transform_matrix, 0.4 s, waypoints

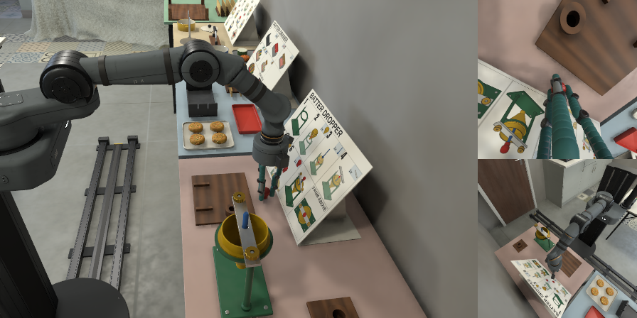R 692 55 780, 0 0 -100, -98 18 0, 30. Base. Camera 426 -753 1541, 17 78 -60, 98 -18 5
matrix: -0.182 -0.983 -0.004 0.692 -0.983 0.182 -0.004 0.055 0.004 0.004 -1.000 0.780; gripper: 0.030
base: 0.000 0.000 0.000

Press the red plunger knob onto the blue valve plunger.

matrix: -0.182 -0.983 -0.008 0.672 -0.983 0.182 -0.005 0.015 0.006 0.007 -1.000 0.902; gripper: 0.000
